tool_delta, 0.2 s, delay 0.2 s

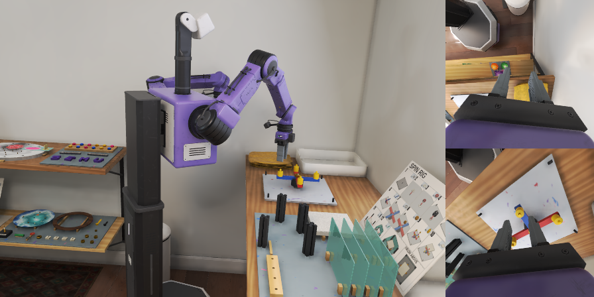R 287 515 1619, 0 100 0, 46 0 89, 36. L -1 435 1941, 0 100 0, 31 0 95, 40. Base. Camera 666, 1 29 96, 100 -5 0

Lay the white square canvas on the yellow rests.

R500500500 L500500500500500500500 B500500493
